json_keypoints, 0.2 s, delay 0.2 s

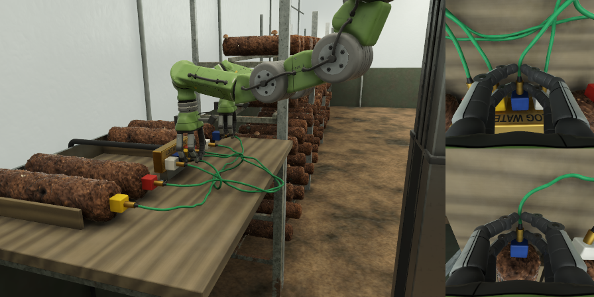R 568 -344 56, -2 -1 -100, -7 100 0, 1, tips 19 -8 145, 18 10 147, -18 13 146, -18 -13 146. L 566 21 68, -5 1 -100, 6 100 0, 2, tips 18 8 145, 18 -10 146, -18 -12 146, -18 13 146. Base. Camera 126 979 400, 32 -91 -28, -95 -33 -3
{"right": {"points": [570.8, -343.6, 175.7, 568.7, -355.0, 55.8, 567.1, -333.6, 55.7], "thumb": [18.6, -7.8, 145.0], "index": [18.4, 9.6, 147.0], "middle": [-18.4, 12.5, 146.2], "ring": [-18.4, -12.8, 145.7]}, "left": {"points": [572.0, 19.9, 187.7, 566.2, 31.7, 67.9, 564.9, 9.5, 67.8], "thumb": [18.3, 7.9, 145.5], "index": [18.4, -10.3, 146.2], "middle": [-18.4, -12.3, 145.7], "ring": [-18.4, 13.1, 145.8]}, "base": [0.0, 0.0, 0.000]}

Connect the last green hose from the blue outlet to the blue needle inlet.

{"right": {"points": [568.5, -343.6, 174.5, 566.6, -366.6, 54.6, 563.3, -322.0, 54.5], "thumb": [18.5, -19.1, 146.8], "index": [18.4, 19.8, 146.9], "middle": [-18.4, 19.6, 147.3], "ring": [-18.4, -19.6, 147.3]}, "left": {"points": [570.2, 19.6, 187.0, 564.7, 42.4, 67.2, 562.1, -1.8, 67.1], "thumb": [18.2, 19.1, 146.3], "index": [18.4, -20.1, 146.3], "middle": [-18.4, -19.5, 146.2], "ring": [-18.4, 19.8, 146.3]}, "base": [-0.3, 0.0, -0.001]}
